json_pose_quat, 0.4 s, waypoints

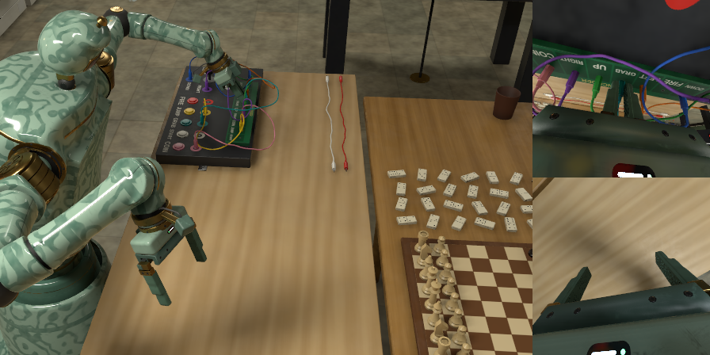R 489 -443 993, 32 -13 -94, -38 -92 -1, 110. L 503 489 830, 52 1 -85, -1 100 0, 10. Base. Camera 692 -1248 1840, -5 80 -60, 100 7 1
{"right": {"position": [0.489, -0.443, 0.993], "rotation": [0.031, 0.965, -0.193, 0.173], "gripper": 0.110}, "left": {"position": [0.503, 0.489, 0.830], "rotation": [0.271, -0.004, 0.963, 0.003], "gripper": 0.010}, "base": [0.000, 0.000, 0.000]}

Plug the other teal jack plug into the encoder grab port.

{"right": {"position": [0.489, -0.444, 0.993]}, "left": {"position": [0.502, 0.489, 0.831], "gripper": 0.025}}
